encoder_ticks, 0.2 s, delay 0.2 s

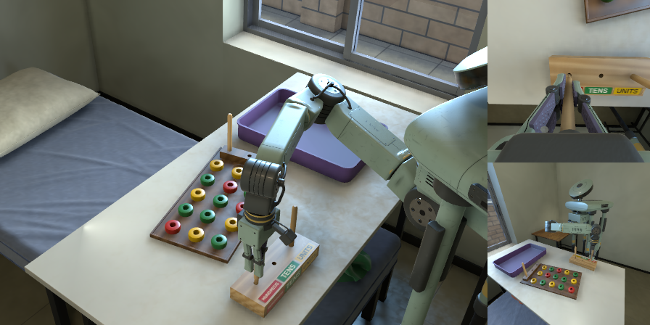R joints -9 108 -79 118 -69 91 -75, 353 389 105, 0 0 -100, 40 -91 0, 11. Torso joints 577. Base. Camera -376 884 1065, 67 -42 -61, -51 -86 2
1940,3277,1147,3391,1262,3079,1200,11,577,0,0,2048

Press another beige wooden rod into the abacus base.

1942,3274,1143,3389,1258,3078,1195,0,577,0,0,2048
